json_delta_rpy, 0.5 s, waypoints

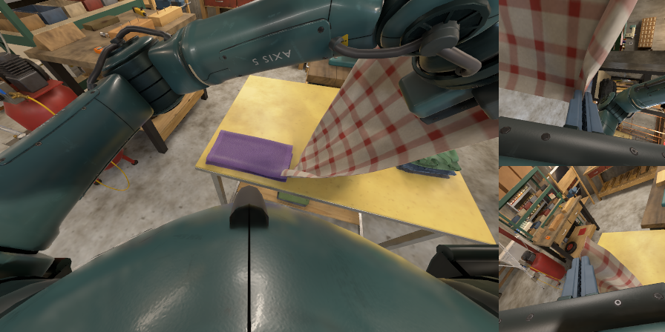R 515 -282 1338, 79 47 -38, 32 -86 -39, 2. L 276 -301 1207, 11 -88 -47, -21 -48 85, 3. Base. Head 0 54. Camera 103 0 1323, 58 0 -81, 0 -100 0

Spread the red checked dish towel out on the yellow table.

{"right": {"position": {"x": -34.1, "y": -17.1, "z": 1.8}, "rotation": {"roll": 0.5, "pitch": -0.2, "yaw": -0.9}, "grip": 0.00}, "left": {"position": {"x": -34.0, "y": -14.1, "z": 0.2}, "rotation": {"roll": 0.0, "pitch": 0.3, "yaw": -1.0}}, "base": {"forward": 28.5, "left": 10.0, "turn_left": 0.9}, "head": {"pan": 0.0, "tilt": -0.8}}
